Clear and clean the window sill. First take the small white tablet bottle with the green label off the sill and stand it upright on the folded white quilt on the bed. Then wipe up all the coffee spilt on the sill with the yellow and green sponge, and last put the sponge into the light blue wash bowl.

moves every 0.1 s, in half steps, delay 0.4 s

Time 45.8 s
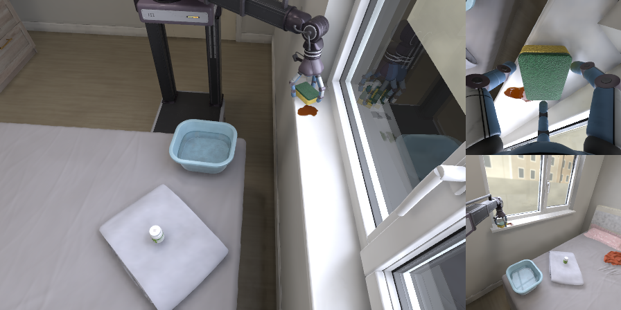C552 R580679467511598485599490503097t500443647i549528647m451528647e555619492

Rt500509500i490494500m510494500
Rt500511500i490494500m510494500
Rt500502500i497498500m503498500
Rt500507499i491495498m509495498
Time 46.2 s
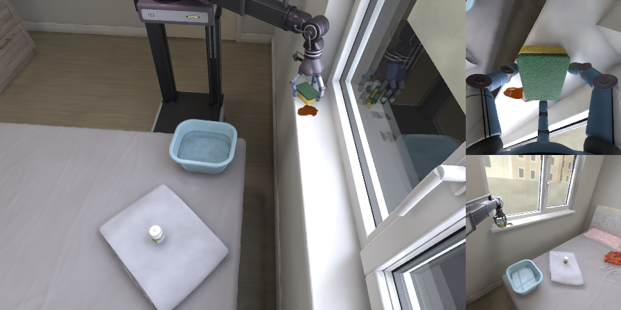C552 R581679467511598485599490503084t500451647i543525647m456525647e555619492

Rt500511497i486492496m514492496
Rt500513497i485492496m515492496
Rt500511498i487493497m513493497
Rt500510498i488493497m511494497
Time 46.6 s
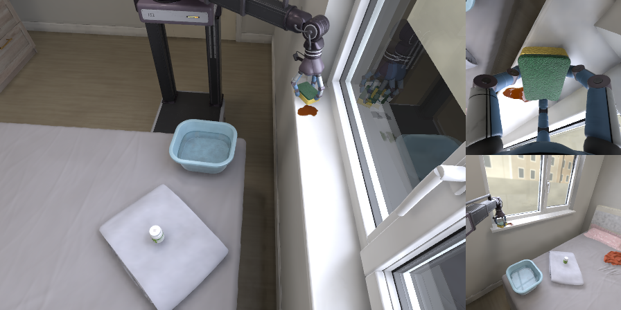C552 R581679468511598485599490502070t500457647i537521647m463521647e555619493

Rt500509498m511494497
Rt500509499m510494498
Rt500507499i492495498m508496498
Rt500505499i494496499m505497499
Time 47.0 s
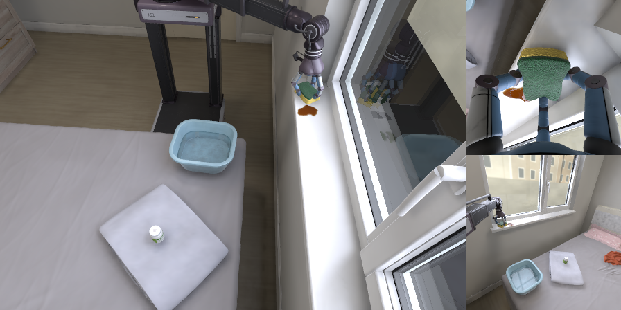C552 R581679468511598485599490503053t500464645i529517645m470517645e555619493

Rt500503500i496497500m503498500
Rt500502500i497498500m502499500
Rt500502500i497498500m502499500
Rt500502500i497498500m502499500
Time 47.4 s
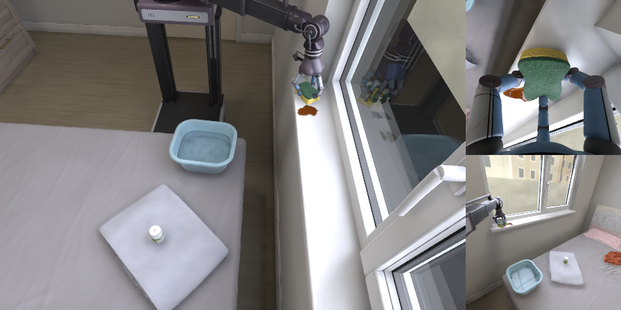C552 R581679468511598485599490503049t500467646i528516645m472516645e555619493

Ri497498499
R500502500t500502499i497498499m502499499
R500506500i497498499m503498499
R500508500t500503499m503498499
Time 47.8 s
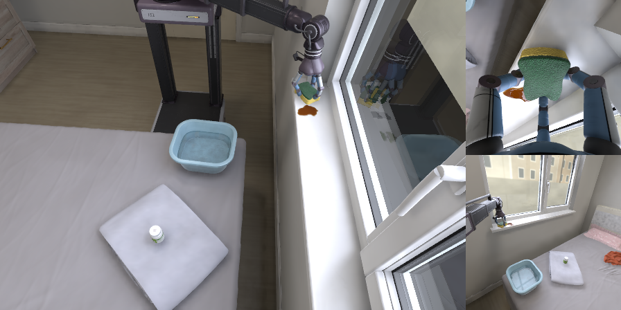C552 R581679468511598485599490503055t500465647i531518647m469518646e555619493

Rt500504499i495497499m504497499
Rt500507499i491495498m508495499
Rt500509498i490494497m511494497
Rm510494498
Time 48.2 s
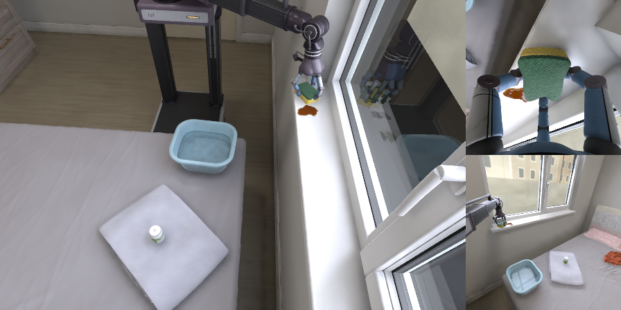C552 R581680468511598485599490502059t500463647i532519647m467519647e555619493

Rt500505499i494496498m507496498
Rt500503499i496497499m505497499
Rt500502500m503498500
R502500499502490499500i497498500
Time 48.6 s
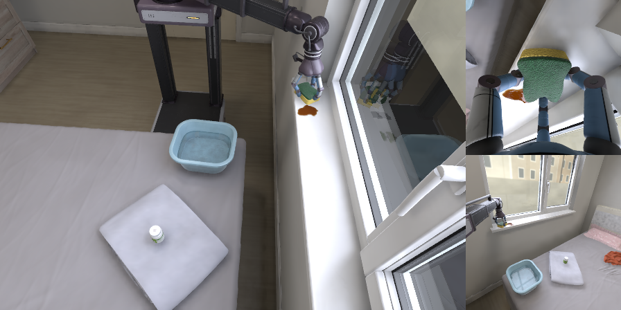C552 R581680468511598485599490503054t500465646i530518646m469518646e555620493

R502500499502474499500t500502500i497498500m503498500
R501500497500460500500i498498500
R502500496500454500500m503499499
R504500495500452500500
